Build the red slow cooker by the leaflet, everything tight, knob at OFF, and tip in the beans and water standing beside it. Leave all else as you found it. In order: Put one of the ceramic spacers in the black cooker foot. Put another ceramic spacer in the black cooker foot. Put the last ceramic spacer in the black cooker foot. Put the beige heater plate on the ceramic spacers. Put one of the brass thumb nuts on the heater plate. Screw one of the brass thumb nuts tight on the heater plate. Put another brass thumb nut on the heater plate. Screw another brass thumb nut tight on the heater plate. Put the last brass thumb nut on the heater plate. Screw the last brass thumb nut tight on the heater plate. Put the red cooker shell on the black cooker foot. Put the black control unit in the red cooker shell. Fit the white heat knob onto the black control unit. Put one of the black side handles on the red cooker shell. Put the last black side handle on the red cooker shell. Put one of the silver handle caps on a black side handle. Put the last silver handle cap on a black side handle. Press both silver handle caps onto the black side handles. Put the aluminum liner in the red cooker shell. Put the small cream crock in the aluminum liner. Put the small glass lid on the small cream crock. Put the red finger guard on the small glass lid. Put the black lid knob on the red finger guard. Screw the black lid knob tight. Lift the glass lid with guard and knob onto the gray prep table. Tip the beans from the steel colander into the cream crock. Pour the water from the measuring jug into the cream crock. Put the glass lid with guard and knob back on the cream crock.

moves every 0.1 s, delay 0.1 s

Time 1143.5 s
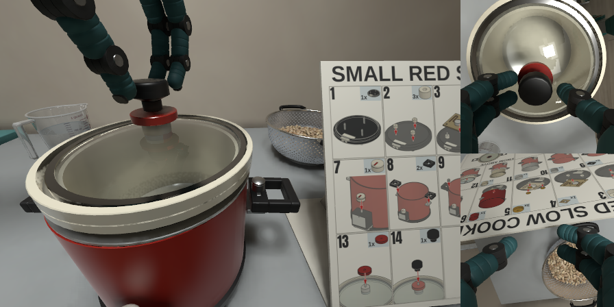C529 R585492315500600500400500504040t500471646i512528647m488528646e626447253 L480504293500600500485500401040t500529646i512472646m488472647e407452277 E496529

L501500501500441501500
L500500501500440501500e501490498
L500500501500439500500
L500500501500441500500
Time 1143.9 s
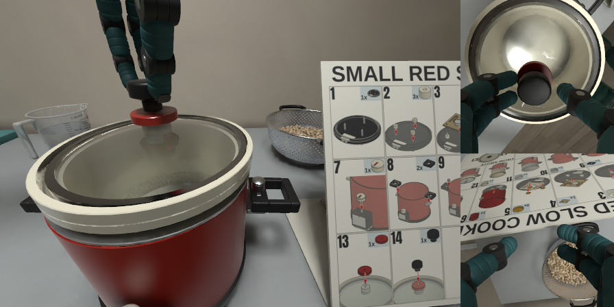C529 R585492315500600500400500504040t500471646i512528647m488528646e626447253 L480504294500600500568500426040t500529646i512472646m488472647e408449277 E496529

L500501501500440500500
L500500502500440500500
L500500501500440500500e500488497
L499500500500440501500
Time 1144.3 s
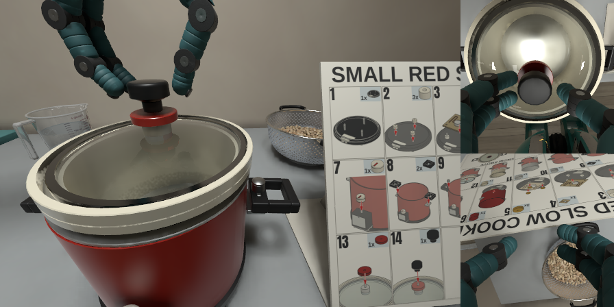C529 R585492315500600500400500504040t500471646i512528647m488528646e626447253 L480504294500600500599500516040t500529646i512472646m488472647e408445276 E496529

L498500500500440501500
L499500501501440501500
L499500500500440501500
L499500500500440500500
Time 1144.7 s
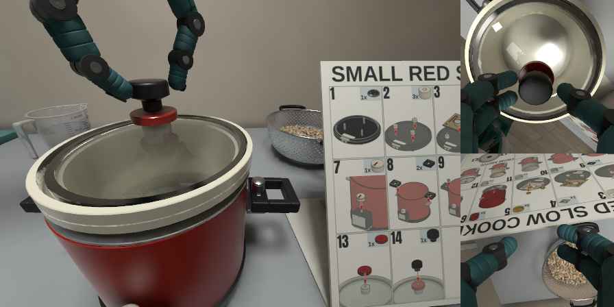C529 R585492315500600500400500504040t500471646i512528647m488528646e627447253 L480504294500600500560500580040t500529646i512472646m488472647e408442275 E496529

L499500500500441500500
L499500499500441500500e501488495
L499500499500440501500
L499499499500440501500
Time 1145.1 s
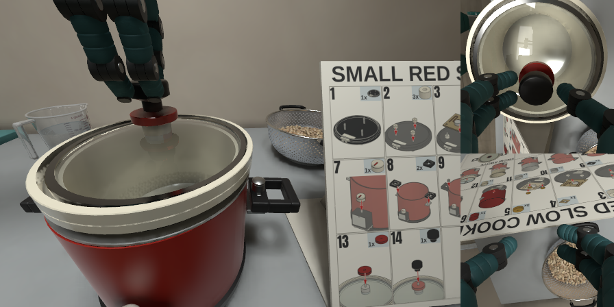C529 R585492315500600501400500504040t500471646i512528647m488528646e626447253 L479504294500600500466500594040t500529646i512472646m488472647e409436273 E496529

L499501499500440500500t500495499i500503500m500504500
L499500499501440500500t500494499i500505500m500505500
L500500499500443501500m500505500
L500499499500463500500t500498500i500501500m500502500
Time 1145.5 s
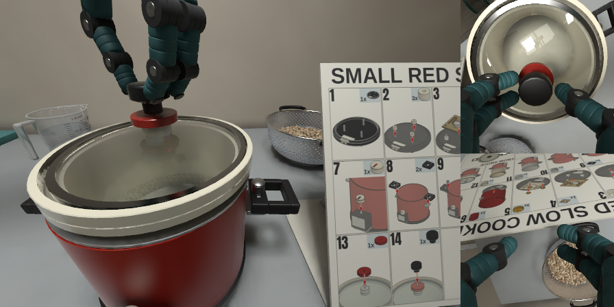C529 R585493315500600500400500504040t500471646i512528647m488528646e626447253 L479505294500600500410500543034t500526645i512475646m488475647e409434272 E496529

L500500500500485500500t500491497i500506498m500507498
Lt500485495i500511497m500513496
Lt500490497i500507498m500509497
L500500500500503500500
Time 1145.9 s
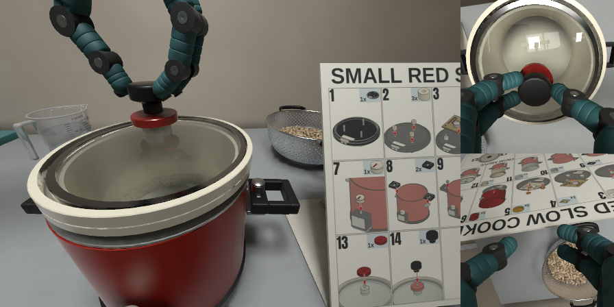C529 R585492315500600500400500504040t500471646i512528647m488528646e626447253 L479505294500600500401500511026t500521644i512479646m488477646e409432271 E496529

L500501501500522500500t500493498i500504499e500502501
L500501501500545500500m500507498
L500501502500557499500t500494498i500503499m500506498
L501502502500559499500
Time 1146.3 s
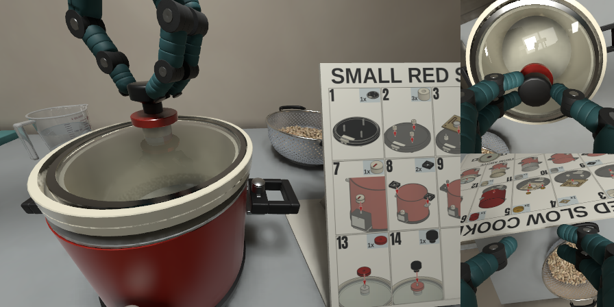C529 R585492315500600500400500504040t500471646i512528647m488528646e626447253 L479505294500600500409500542026t500521645i512479646m488477646e409433272 E496529

L501501501500560500500t500493498i500504499m500507498
L502501501500560500500t500491497i500506499m500509498e500508504
L502501501499559500500t500489496i500507498m500510497
L502501500500560500500
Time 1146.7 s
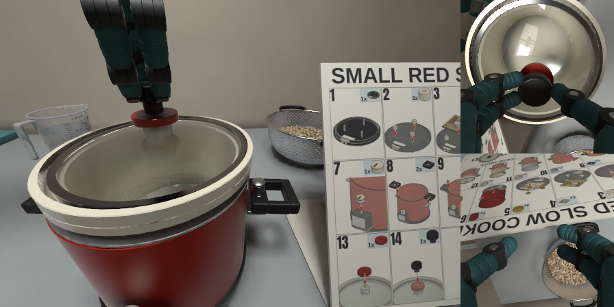C529 R585492315500600500400500504040t500471646i512528647m488528646e627447253 L479504294500600500485500599026t500521644i512479646m488477646e408439274 E496529

L502501500500560499500t500488496i500508498m500511497
L502501499500559499500e500508502
L501501499500560500500
L501501499500560500500
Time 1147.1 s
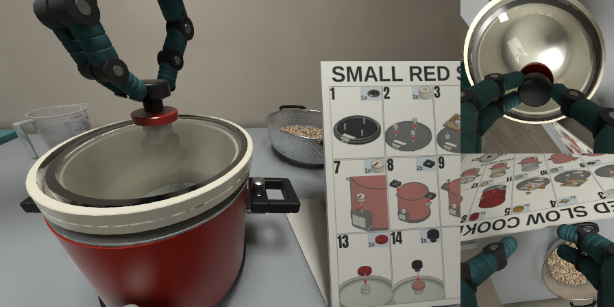C529 R585492315500600500400500504040t500471646i512528647m488528646e627447253 L480505295500600500566500575026t500521644i512479646m488477646e408443275 E496529

L501501499499560500500
L501501499499560500500t500489496i500507498
L500501498500560500500e500506502
L500501498500560499500
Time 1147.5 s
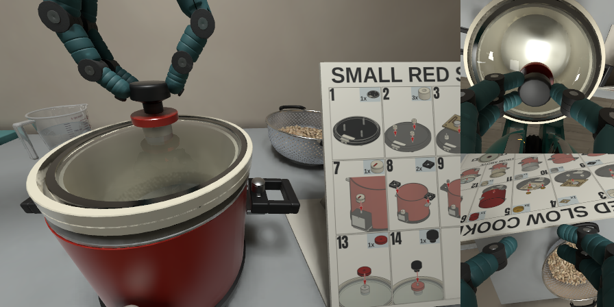C529 R585492315500600500400500504040t500471646i512528647m488528646e626447253 L480505294500600500600500497026t500521644i512479646m488477646e408447276 E496529

L500501498500559500500
L499501499500559500500
L499501499500560500500e499507501
L498501499499560500500
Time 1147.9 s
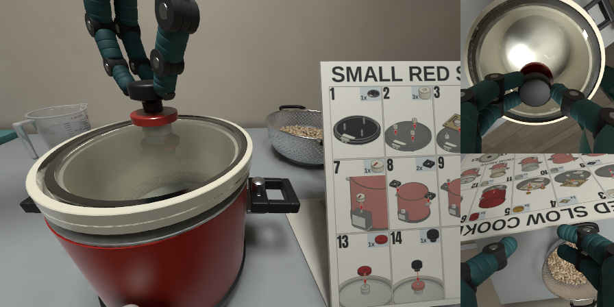C529 R585492315500600500400500504040t500471646i512528647m488528646e626447253 L480505294500600500561500421026t500521644i512479646m488477646e408450277 E496529

L498501499499559500500
L498501500500559499500
L498501500500559499500e499505500
L498501500500560500500
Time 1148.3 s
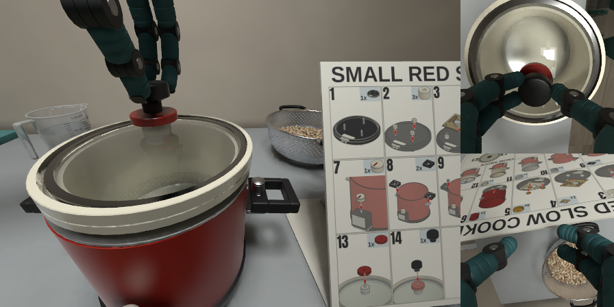C529 R585492315500600500400500504040t500471646i512528647m488528646e626447253 L480505293500600500490500401026t500521644i512479646m488477646e407453278 E496529

L498501501500560500500
L499501501500558500500t500491497i500506498m500508498
L499500501500539500500t500497499i500502499m500503499
L500499501500518500500t500501500i500499500m500499500
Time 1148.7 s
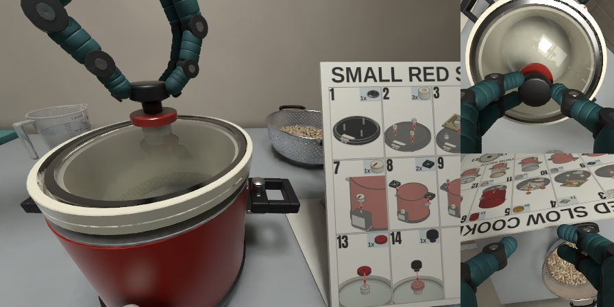C529 R585492315500600500400500504040t500471646i512528647m488528646e626447253 L479505293500600500417500444026t500521644i512479645m488477646e407456278 E496529

L500499501t500502500i500498500m500498500
Lt500503500i500497500m500497500
Lt500503500i500496500m500496500
Li500497500m500498500
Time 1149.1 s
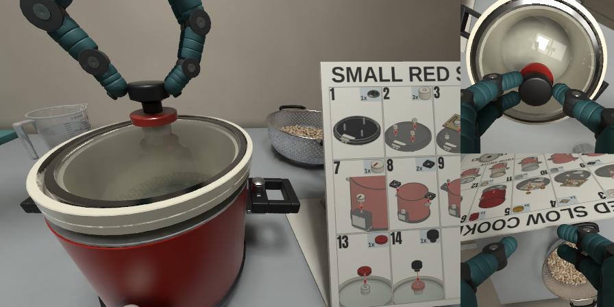C529 R585492315500600500400500504040t500471646i512528647m488528646e626447253 L479505293500600500409500458032t500525645i512477646m488475646e407456278 E496529

L500500500500497500500t500502500i500497500m500499500
L500500500500478500500t500502500m500499500
L501500500500455500500t500502501i500498501e500492499
L501500500500443500500t500502501
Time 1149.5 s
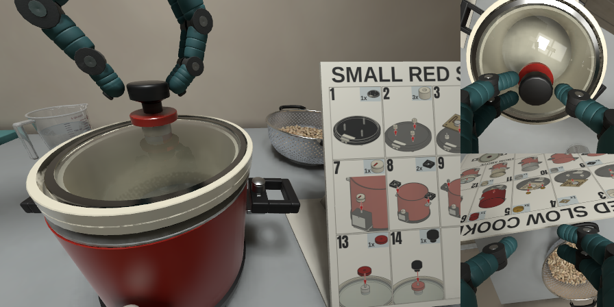C529 R585492315500600500400500504040t500471646i512528647m488528646e626447253 L479504293500600500416500446036t500527645i512474646m488473646e407456278 E496529

L501500500500441500500
L501500500500441500500
L501500500500440501500
L501500500500441501500e501490499
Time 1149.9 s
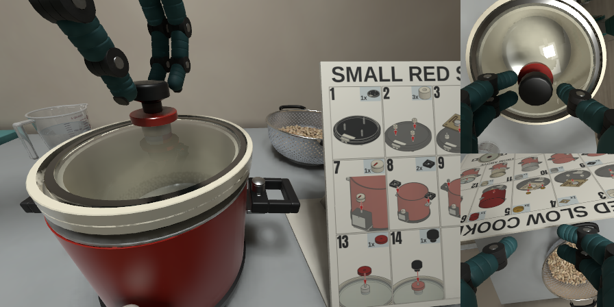C529 R585492315500600500400500504040t500471646i512528647m488528646e626447253 L480504293500600500485500401039t500529646i512472647m488472646e407453277 E496529

L501500501500440500500
L500500501500440500500
L500500501500441500500
L500500501500440500500
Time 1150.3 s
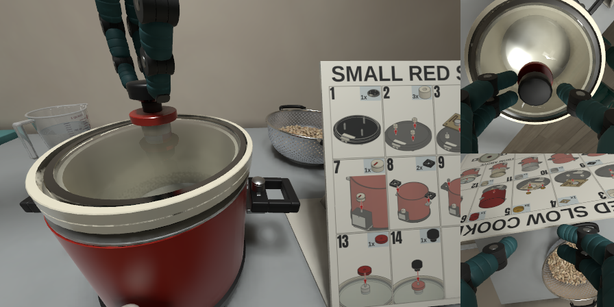C529 R585492315500600500400500504040t500471646i512528647m488528646e626447253 L480504294500600500567500426039t500529646i512472647m488472646e408449277 E496529

L501500501500440500500e501490497
L500500501500440501500
L499499501501441501500
L499501501500441501500
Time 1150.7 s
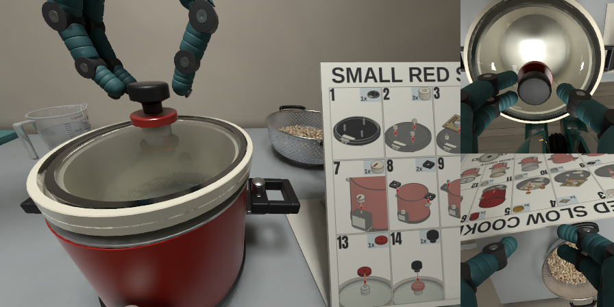C529 R585492315500600501400500504040t500471646i512528647m488528646e626447253 L480504294500600500600500505039t500529646i512472647m488472646e408446276 E496529

L499500501500440500500
L499500501500440500500
L499500500500440500500e500488496
L499500499500440501500
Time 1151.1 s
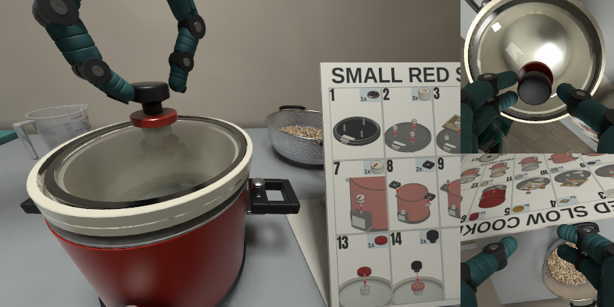C529 R585492315500600500400500504040t500471646i512528647m488528646e626447253 L480505294500600500560500580039t500529646i512472647m488472646e408443275 E496529

L499500499500440501500
L499500500500440501500
L499500500500440500500
L499500499501441500500
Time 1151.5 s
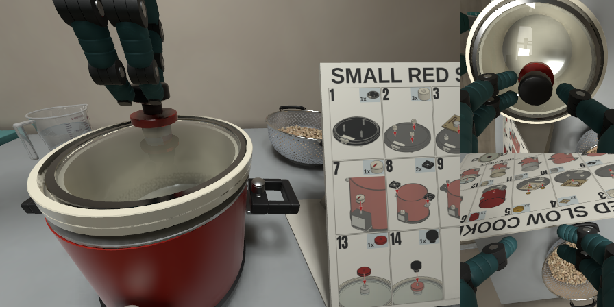C529 R585492315500600500400500504040t500471646i512528647m488528646e626447253 L479505294500600500476500597039t500529646i512472647m488472646e408438274 E496529

L499500498500441501500t500496500i500503500m500503500e502487496
L499500499500440501500t500495500i500505500m500504500
L500500499500443500500t500495500i500505500m500504500
L500499499500462500500t500499500i500501500m500500501
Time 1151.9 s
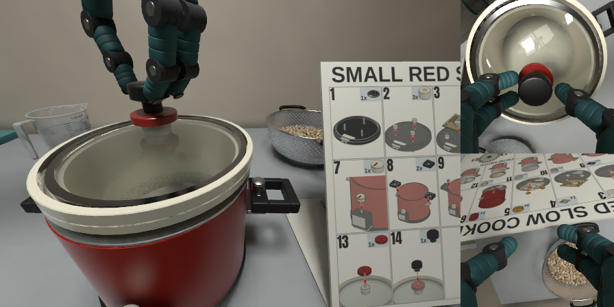C529 R585492315500600500400500504040t500471646i512528647m488528646e626447253 L479504294500600500406500534033t500525646i512475647m488475646e409432272 E496529

L500500500500485500500t500493498i500504499m500504499
Lt500486495i500510497m500510497
Lt500482494i500513496m500514496
L500500500500503500500t500486495i500511497m500511497
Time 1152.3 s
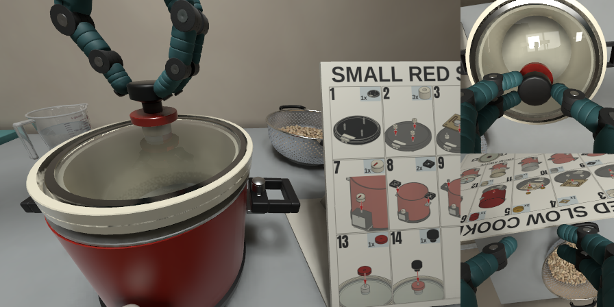C529 R585492315500600500400500504040t500471646i512528647m488528646e627447253 L479504294500600500401500511026t500521645i512478646m488477646e410431271 E496529

L500500500500522500500t500488496i500510498
L500501501500544500500t500490497i500508498m500509498
L501502501500556500500t500491497i500507498m500507498
L501502501500559499500t500493498i500506499m500506499e499509503
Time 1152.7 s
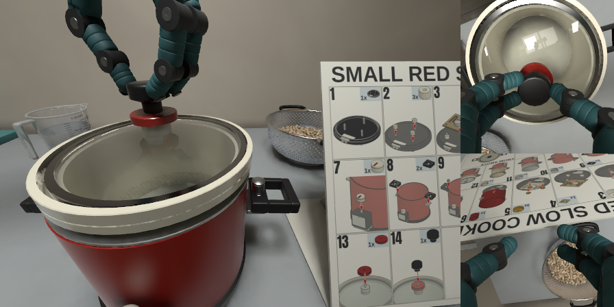C529 R585492315500600500400500504040t500471646i512528647m488528646e626447253 L479504294500600500409500542026t500521645i512479646m488477646e409433272 E496529

L501501501500559499500t500494498i500505499m500505499
L501501501500558500500i500504499
L501502501500559500500t500495499i500504499m500504499
L502502501500558500500
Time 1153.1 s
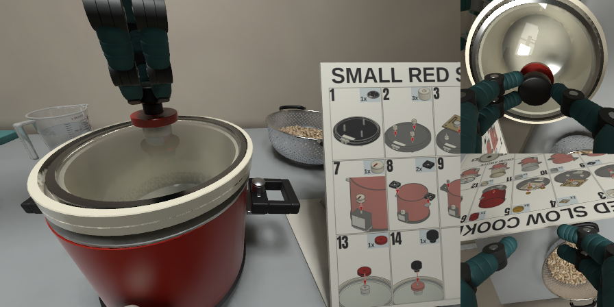C529 R585492315500600500400500504040t500471646i512528647m488528646e626447253 L479505294500600500483500598026t500521645i512478646m488477646e408439274 E496529

L502501500500559500500
L502501500500559500500t500496499i500503499m500503499e501508503
L502502500499559500500
L501501499499559500500
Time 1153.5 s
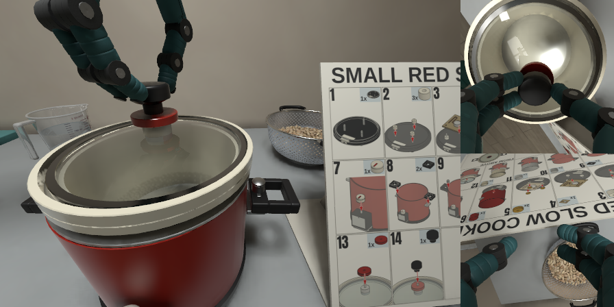C529 R585492315500600500400500504040t500471646i512528647m488528646e626447253 L480505294500600500555500583027t500522645i512478646m488477646e408442275 E496529

L501501499500559499500
L501502499500558499500t500495498i500505499m500505499e499507502
L501501499500559500500
L501501499500556500500i500504499m500504499
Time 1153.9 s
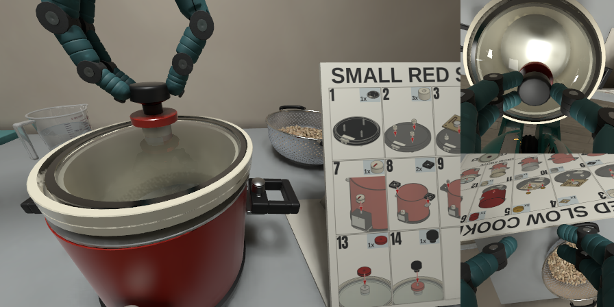C529 R585492315500600500400500504040t500471646i512528647m488528646e626447253 L480505294500600500599500512027t500521645i512478646m488477646e408446276 E496529

L500500499500539500500t500498500i500501500m500501500
L500499499500519500500t500501500i500499500m500499500
Lt500502500i500498500m500498500
Lt500503500i500496500m500496500
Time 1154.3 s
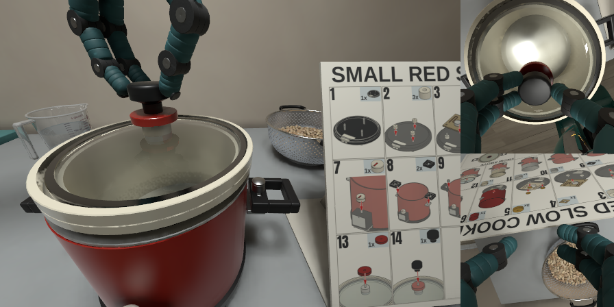C529 R585492315500600500400500504040t500471646i512528647m488528646e626447253 L480504294500600500590500456029t500523645i512477646m488476646e408448277 E496529

Lt500504500i500496500m500496500
Lt500504500
L500500501500498500500t500504500m500499500
L500500501500481500500i500499500
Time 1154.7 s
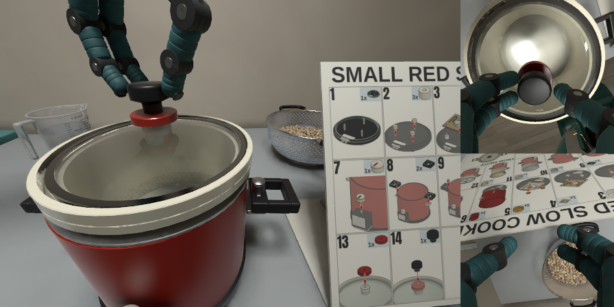C529 R585492315500600500400500504040t500471646i512528647m488528646e626447253 L480505294500600500590500456037t500527645i512473646m488472646e408448277 E496529

L500500501500462500500
L500500501500451500500e501491498
L500500501500449500500
L499500501500449500500
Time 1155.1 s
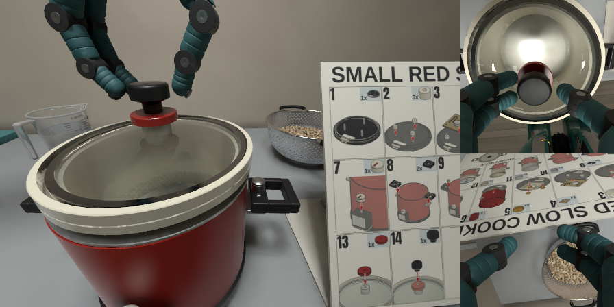C529 R585492315500600500400500504040t500471646i512528647m488528646e626447253 L480505294500600500600500501039t500529645i512473647m488472646e408446276 E496529

L499500501500450501500
L499500501500449501500
L499500501500449500500
L499500500500449500500e500489496
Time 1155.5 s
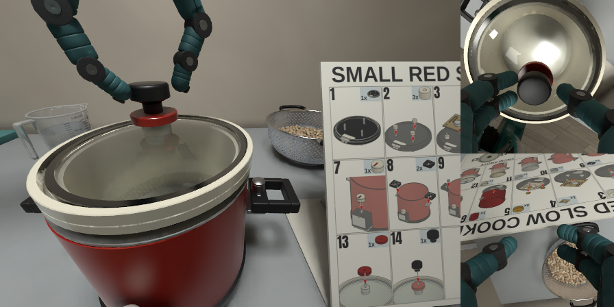C529 R585492315500600500400500504040t500471646i512528647m488528646e626447253 L480505294500600500573500568039t500529645i512473647m488472646e408443276 E496529

L499500499500449501500t500497500i500503500m500503500
L499500499500449501500t500496500i500505500m500505500
L499501500500451500500t500496500
L499500500500468500500t500500501i500501500m500501500
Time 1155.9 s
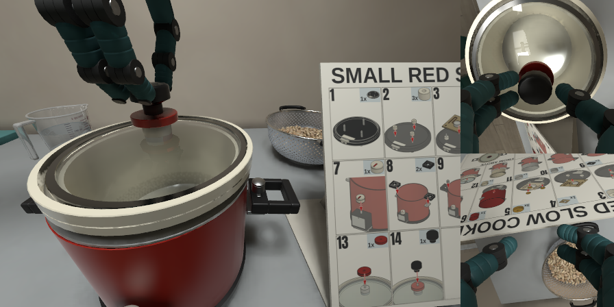C529 R585492315500600500400500504040t500471646i512528647m488528646e626447253 L479505294500600500498500600033t500526645i512476647m488475646e408439274 E496529

Lt500495499i500504499m500504499
L500500500500498500500t500486496i500511497m500511497
Lt500478491i500517494m500517494
Lt500482492i500514495m500515495
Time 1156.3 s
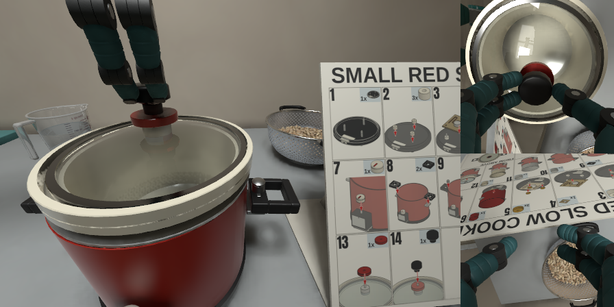C529 R585492315500600500400500504040t500471646i512528647m488528646e626447253 L479505294500600500478501598027t500522645i512478646m488477646e408438274 E496529

L500500500500501500500t500487496i500511497m500511497
L500501500500502500500t500487496i500512497m500512497
Lt500478491i500519494m500519494
Lt500473487i500522492m500523492
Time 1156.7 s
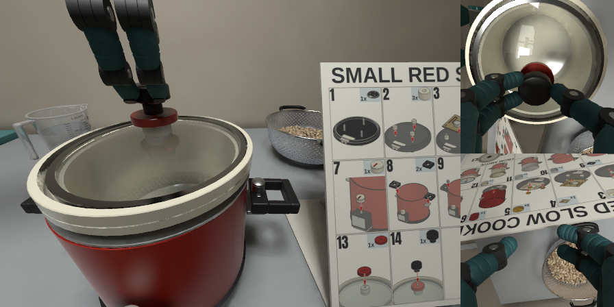C529 R585492315500600500400500504040t500471646i512528647m488528646e626447253 L479505294500600500480500598025t500521645i512479646m488478646e408438274 E496529

Lt500472486i500522491m500523491
Li500522491
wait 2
L500504500500520500500
L500507501500539500500
L501507501500547500500
